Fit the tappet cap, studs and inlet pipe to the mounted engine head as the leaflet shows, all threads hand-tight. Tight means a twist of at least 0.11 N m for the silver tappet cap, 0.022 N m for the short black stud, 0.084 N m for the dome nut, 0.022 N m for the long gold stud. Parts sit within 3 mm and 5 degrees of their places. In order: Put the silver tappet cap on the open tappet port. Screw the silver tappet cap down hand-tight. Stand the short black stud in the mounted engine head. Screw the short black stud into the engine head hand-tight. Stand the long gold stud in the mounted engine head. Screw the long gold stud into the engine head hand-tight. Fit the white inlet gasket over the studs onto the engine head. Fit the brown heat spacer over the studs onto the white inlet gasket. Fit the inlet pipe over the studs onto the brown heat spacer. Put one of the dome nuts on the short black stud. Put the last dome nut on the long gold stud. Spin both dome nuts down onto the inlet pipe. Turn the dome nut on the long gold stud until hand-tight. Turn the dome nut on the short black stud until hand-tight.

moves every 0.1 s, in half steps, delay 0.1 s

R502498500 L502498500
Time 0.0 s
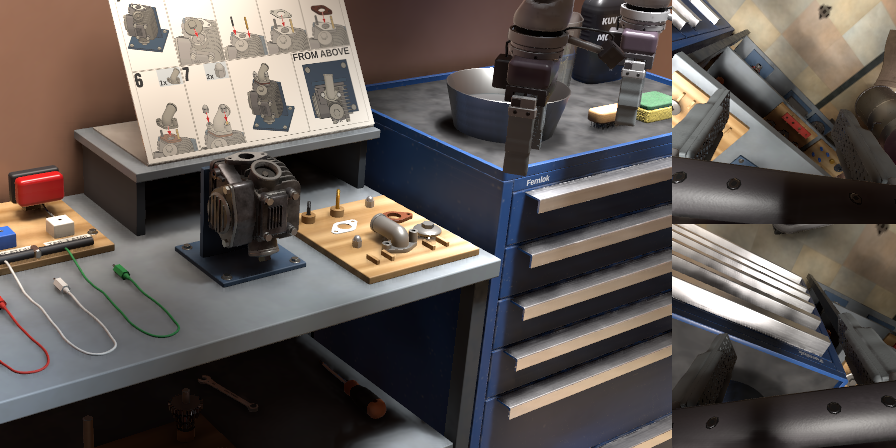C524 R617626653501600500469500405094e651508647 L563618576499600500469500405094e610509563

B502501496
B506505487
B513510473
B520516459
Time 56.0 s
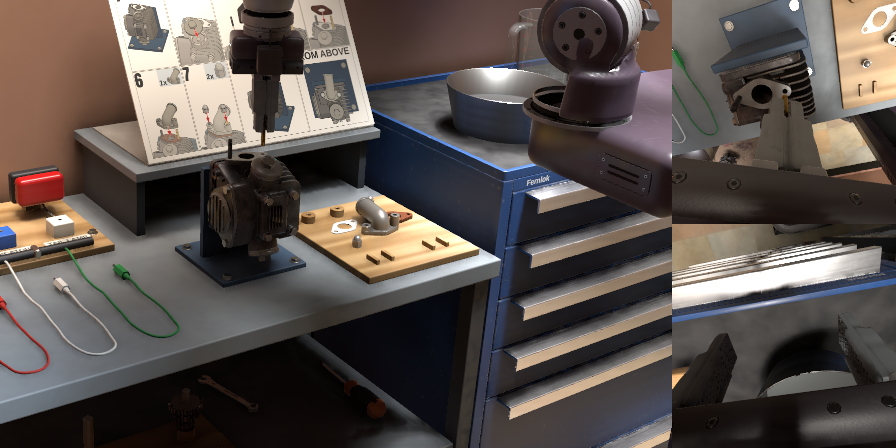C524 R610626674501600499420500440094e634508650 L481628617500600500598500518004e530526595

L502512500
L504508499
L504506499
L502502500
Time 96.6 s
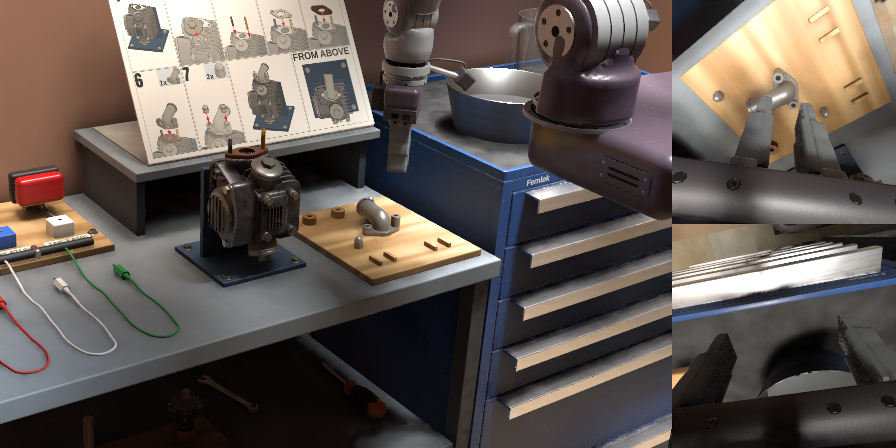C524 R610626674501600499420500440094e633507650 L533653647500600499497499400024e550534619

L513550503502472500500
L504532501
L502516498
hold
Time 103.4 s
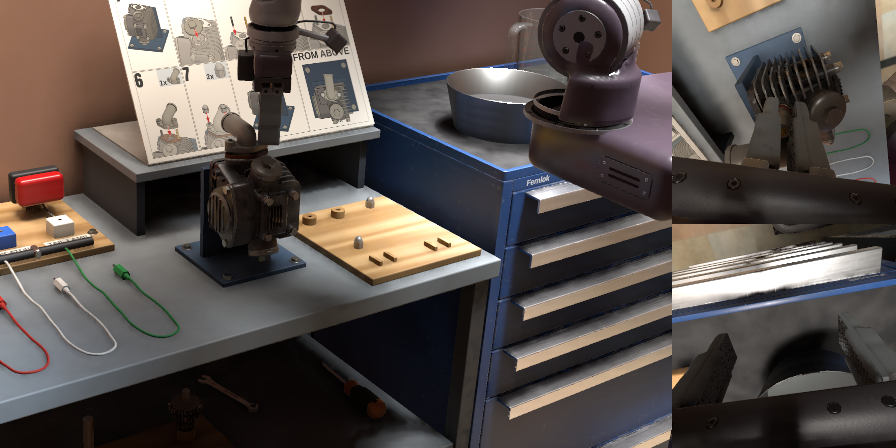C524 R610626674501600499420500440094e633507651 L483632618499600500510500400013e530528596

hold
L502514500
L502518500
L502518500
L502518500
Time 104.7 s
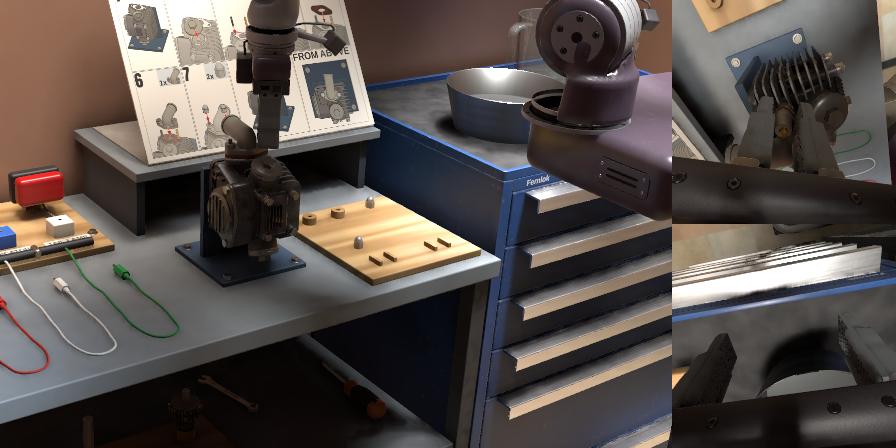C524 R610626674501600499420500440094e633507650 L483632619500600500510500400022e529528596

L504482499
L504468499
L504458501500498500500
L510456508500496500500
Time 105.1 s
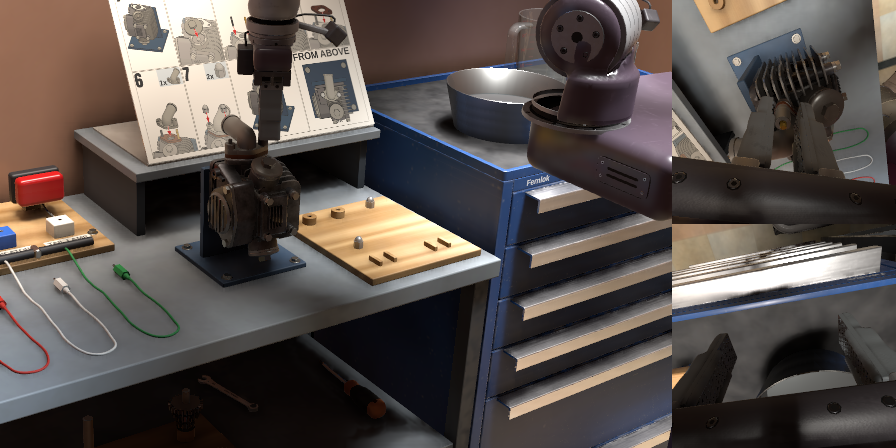C524 R610626674501600499420500440094e633507650 L483627619500600500510500401022e531525595

L525466527500492500500
L540482549500486500500
L554500570500478500500
L565516582500472500500
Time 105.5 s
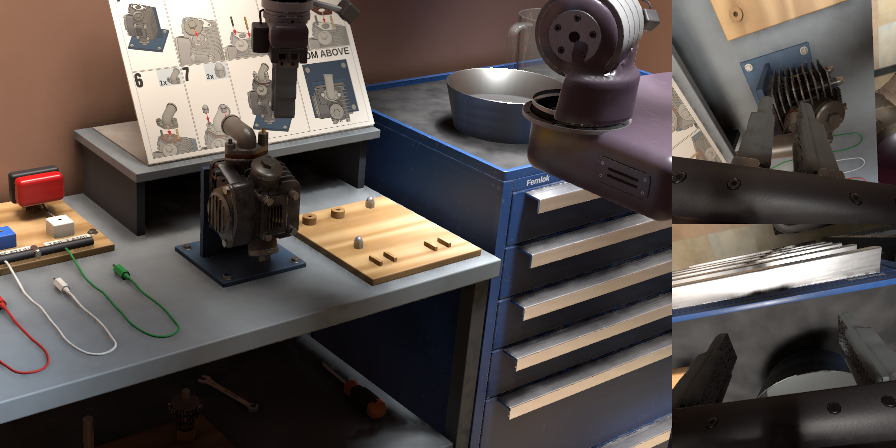C524 R610626674501600499420500440094e633507650 L490623628500600500520500402022e536522599

L571530589500466500500
L571538589500462500500
L568546585502460500500
L568556583502458502503
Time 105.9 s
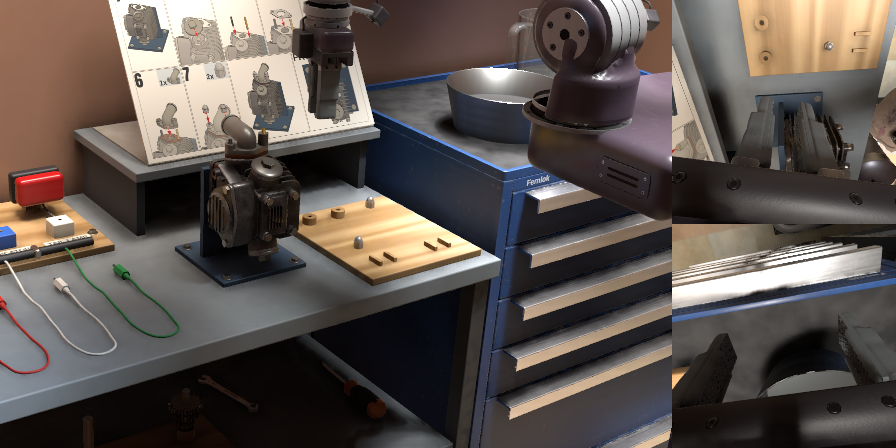C524 R610626674501600499420500440094e633507650 L505631646500600499545499411022e541526610

L565564580502460502500
L557570573502462500500
L551582564502464500500
L543586554502470500500
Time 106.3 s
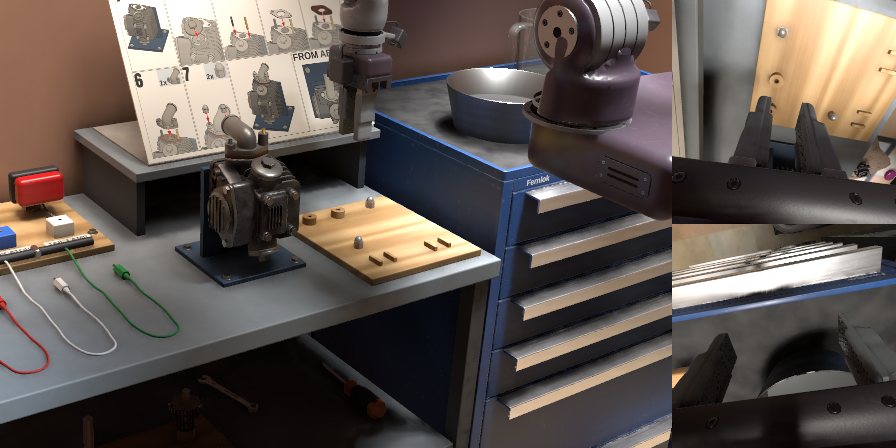C524 R610626674501600499420500440094e634507650 L517646662500600499568499427025e544538623

L531582536502478502500
L518572518502484502500
L508552507504490499500
L502532500
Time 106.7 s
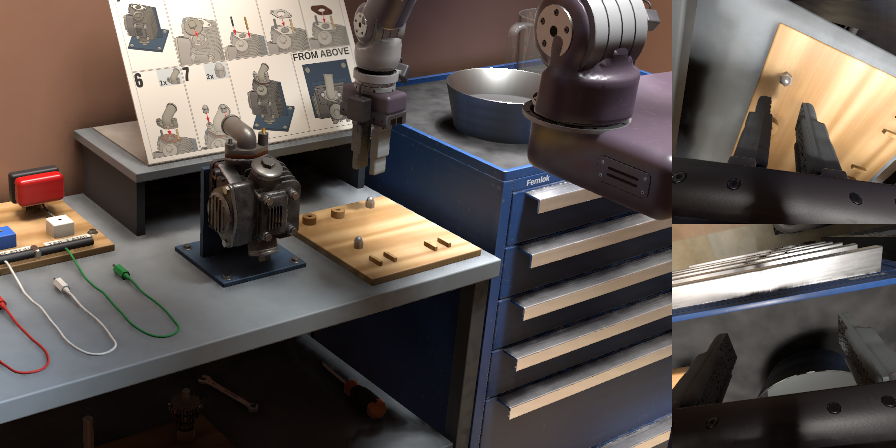C524 R610626674501600499420500440094e634507650 L521661667500600499577499436025e544549630

L500514498
L500504498500500502500
hold
hold
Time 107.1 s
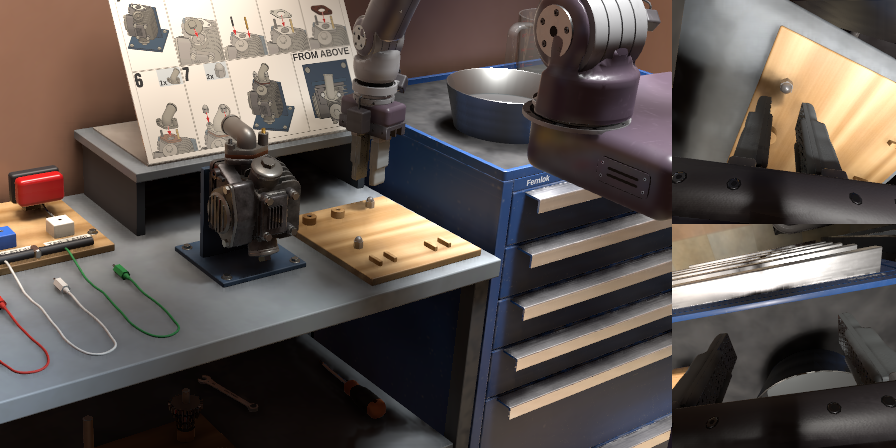C524 R610626674501600499420500440094e634507650 L521663667500600500577500436025e544551630

hold
hold
hold
L500498498
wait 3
L502512498500504500500
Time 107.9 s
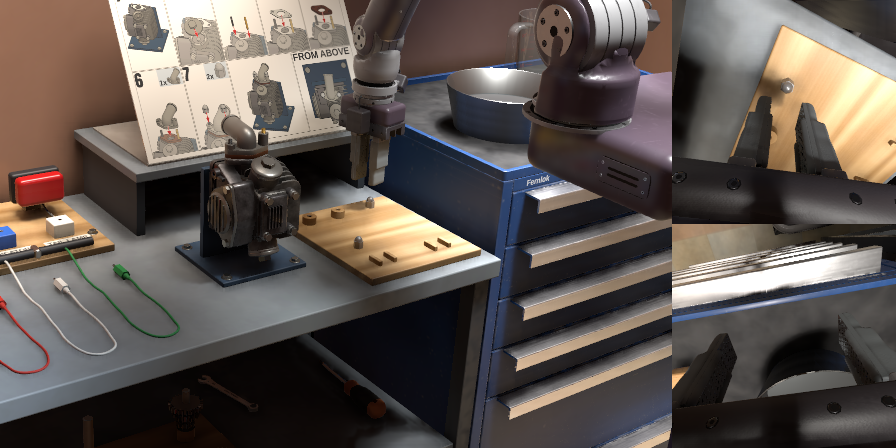C524 R610626674501600499420500440094e634507650 L521663667500600500577500436025e544551630

L503524497500506498500
L503536497
L502540498502502500500
L502534498
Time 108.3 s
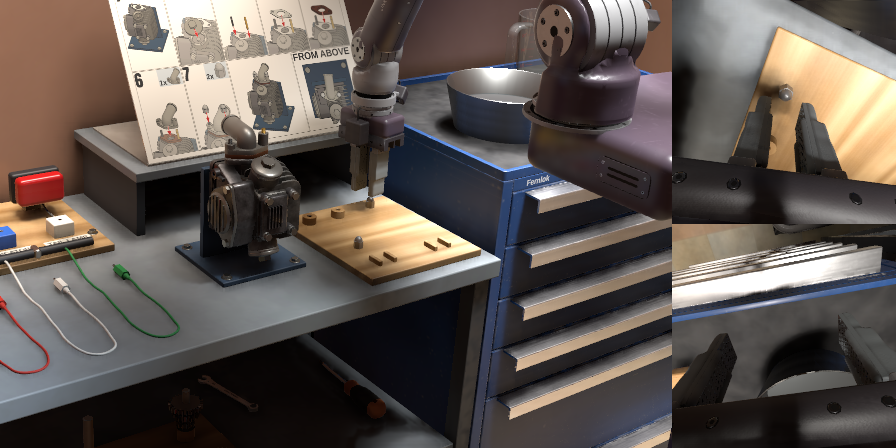C524 R610626674501600499420500440094e634507650 L521670667501600500575499434025e542556632

L502522498
L502512500
L502504500
hold
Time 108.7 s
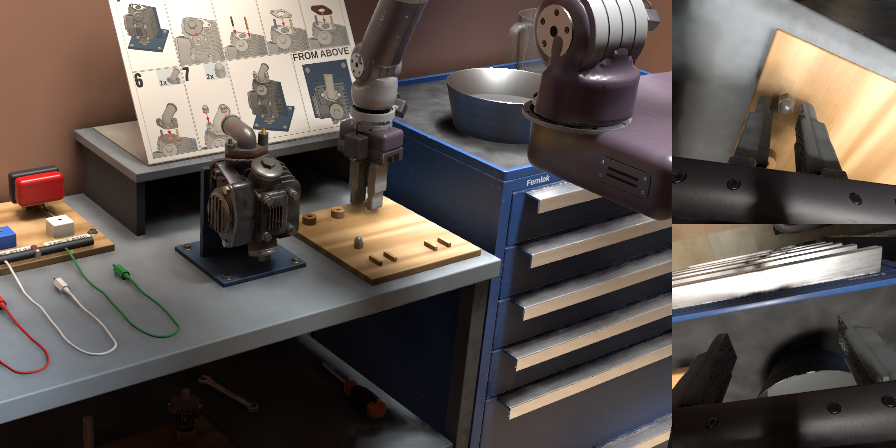C524 R610626674501600499420500440094e634507650 L521673667500600500575500434025e542559632

L500500498
L500500498500500500475
hold
hold
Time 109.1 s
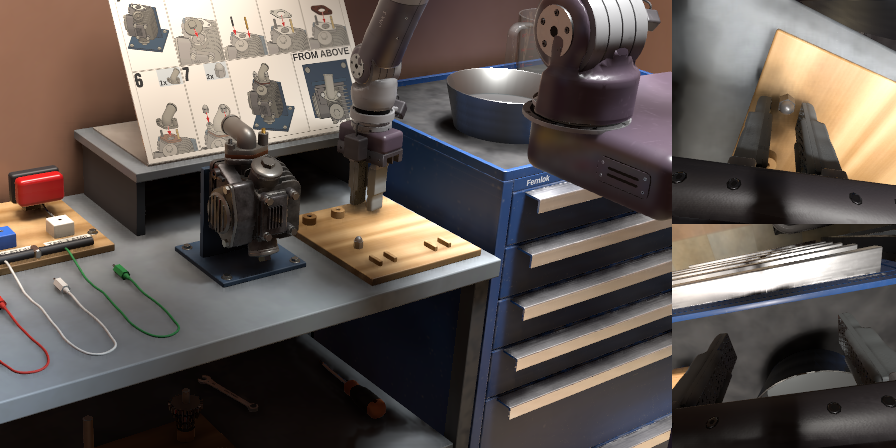C524 R610626674501600499420500440094e634507650 L521674667500600500575500434025e542559632

hold
hold
hold
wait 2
L502482500
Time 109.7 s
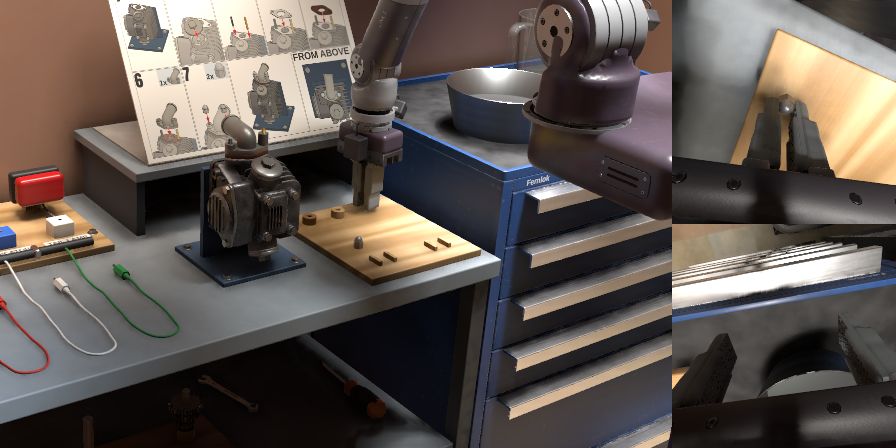C524 R610626674501600499420500440094e634507650 L521674667500600500575500434012e542559632

L500464498
L496440493500498500500
L490422484498496500500
L477404472498492500500
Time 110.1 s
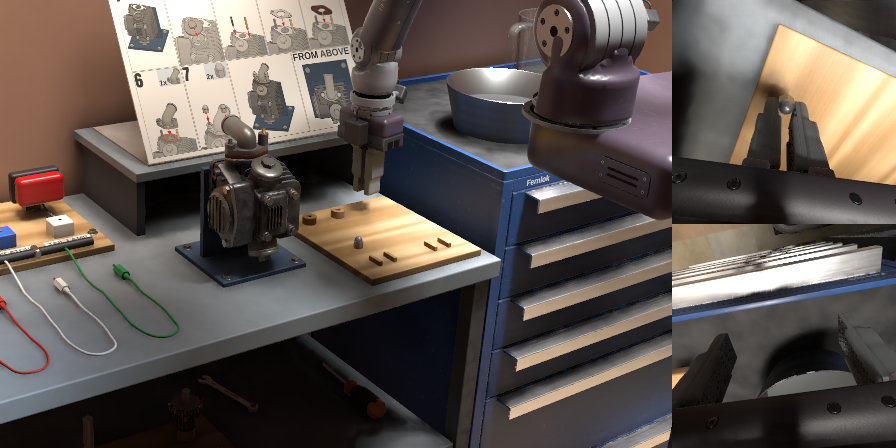C524 R610626674501600499420500440094e634507650 L520662666500600501576500435012e543550629

L466400456498490500500
L453400445500488498500
L445408436500488498500
L439418430498488500500
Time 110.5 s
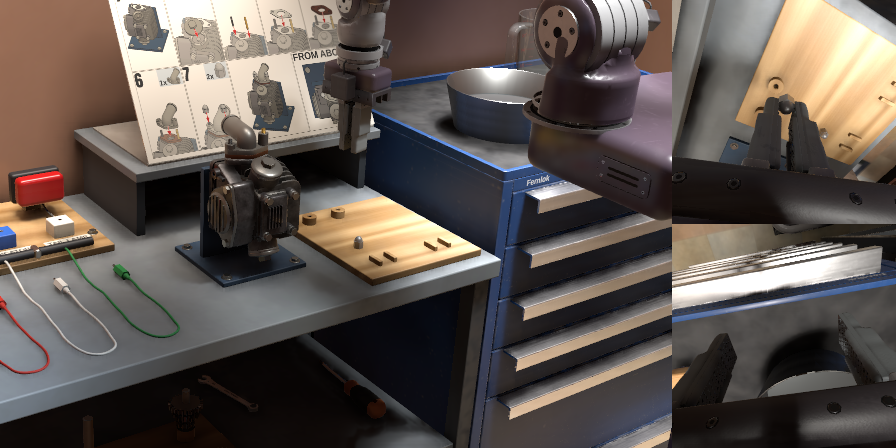C524 R610626674501600499420500440094e634507650 L511643656500600501581500441012e541534618

L434424425498486500500
L434432423498486500500
L431436419498486500500
L428442416498486500500
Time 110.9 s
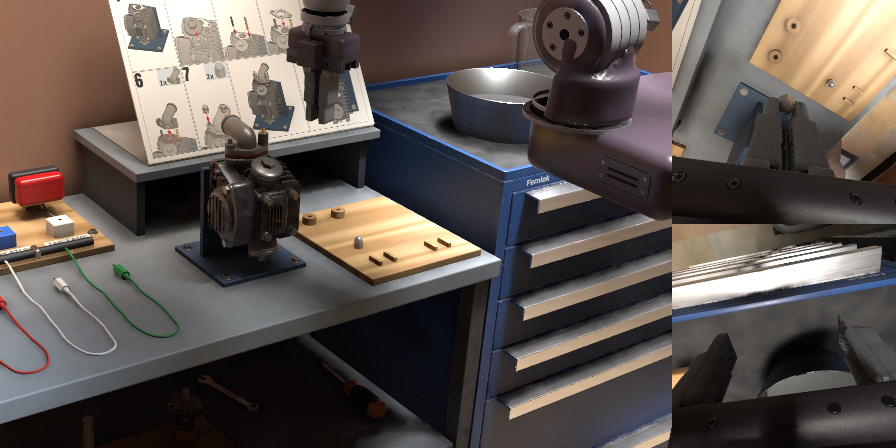C524 R610626674501600499420500440094e633507650 L497628640500600501586500449012e538525606

L426448414498486500500
L423456413498488500500
L420464409498488500500
L426478414498490500500
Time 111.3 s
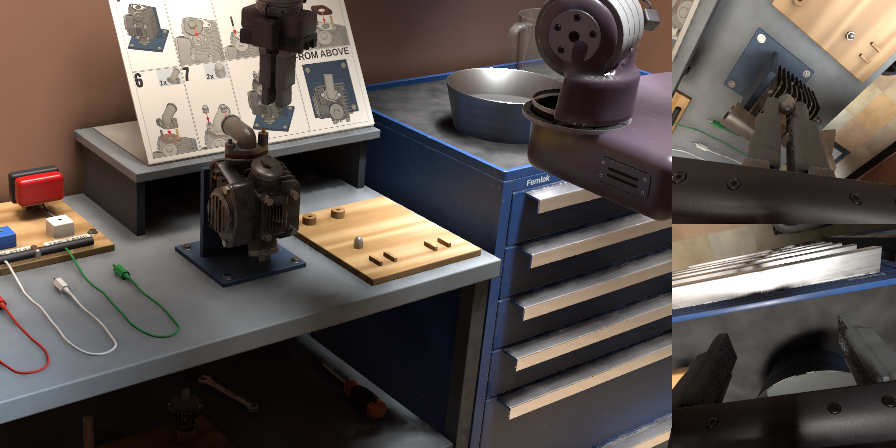C524 R610626674501600499420500440094e634507650 L481619622501600501590500457012e532523596

L434492425498492500500
L450512441498494500500
L469526462
L488530482498498502500
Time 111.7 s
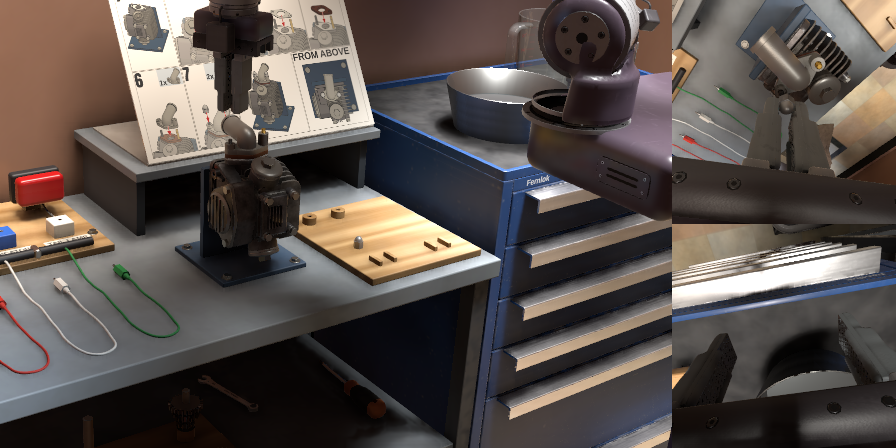C524 R610626674501600499420500440094e633507650 L469621610501600500592499461012e525527591

L499524494
L504514499
L502504500
hold
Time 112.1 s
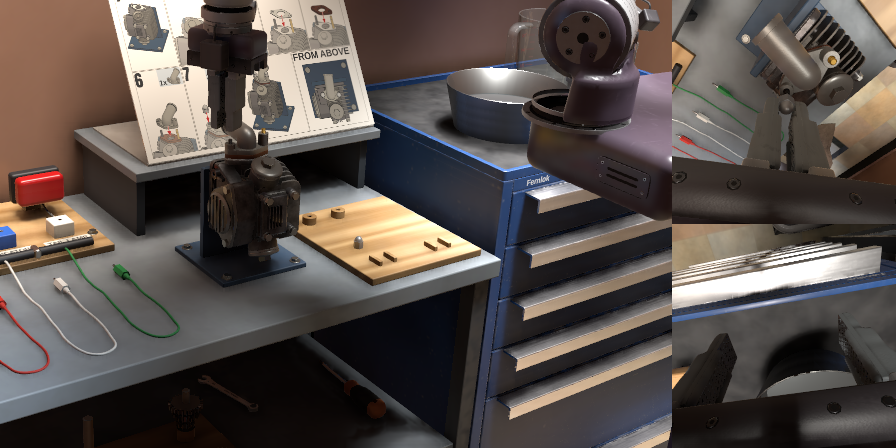C524 R610626674501600499420500440094e633507650 L469624610500600500592500461012e524529591

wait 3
L504496499
L506496501
hold
hold
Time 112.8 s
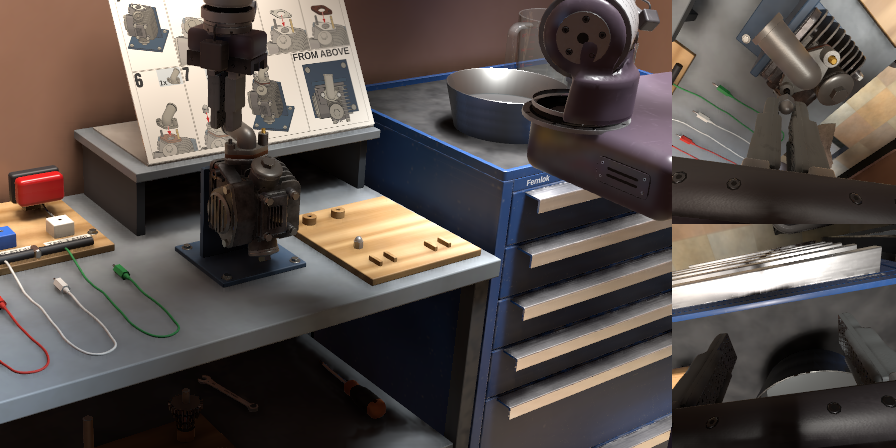C524 R610626674501600499420500440094e633507650 L469624610500600500592500461012e524528591

hold
L502506498
L502514498
L502516500
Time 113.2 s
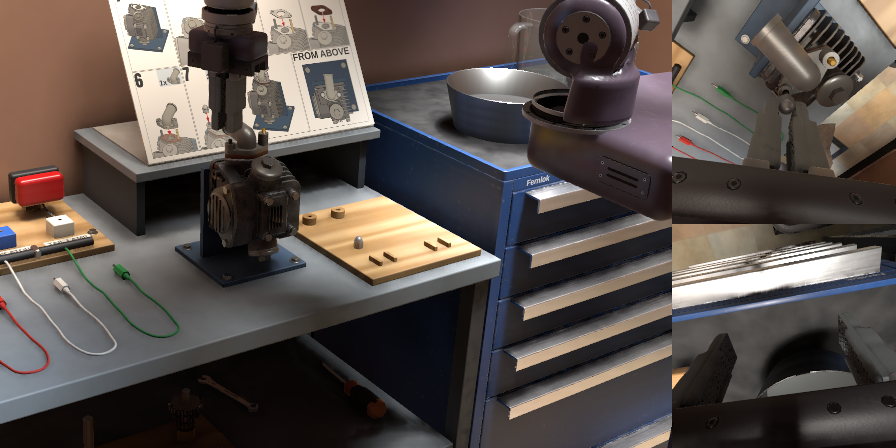C524 R610626674501600499420500440094e633507650 L469626610500600500592499461012e523529591

L502514500
L504510499
L504506499
L502502500
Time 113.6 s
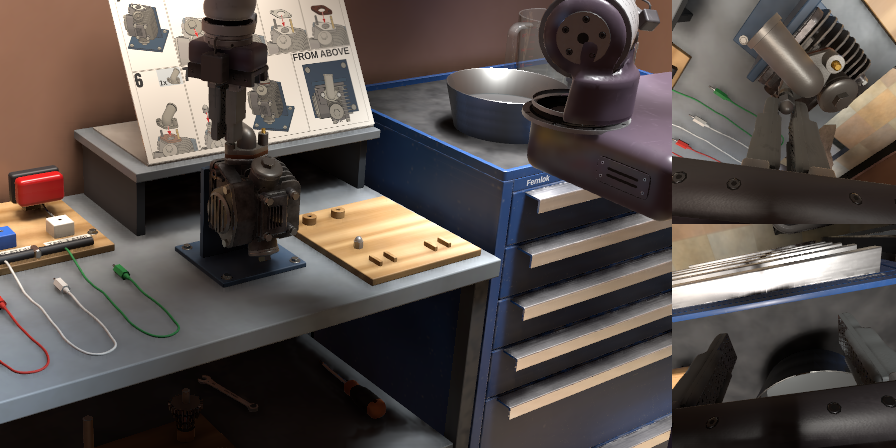C524 R610626674501600499420500440094e633507650 L469628610500600500592500461012e523530591

L502502500502504500500
L500502502502528500500
L498502502500556500500
L497502505500570500500
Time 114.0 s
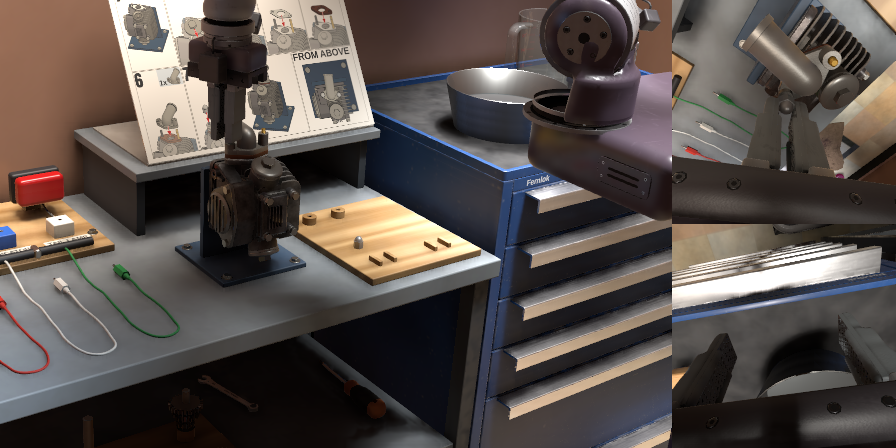C524 R610626674501600499420500440094e633507651 L469628610500600500583500444012e522531592

L497502505500574500500
L499500504500574500500
L499500506502574500500
L499500506502572500500
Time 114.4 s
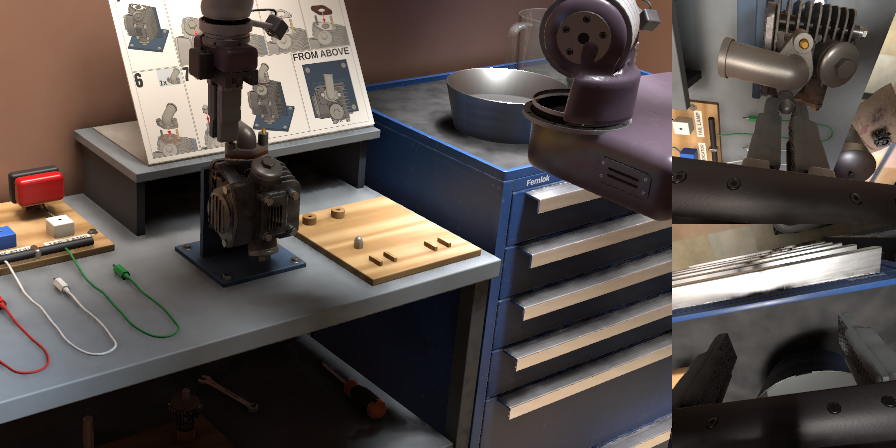C524 R610626674501600499420500440094e633507650 L468628611500600500543500410012e522531592

L501498506500566500500
L501492504500544500500
L502488502
L502486500
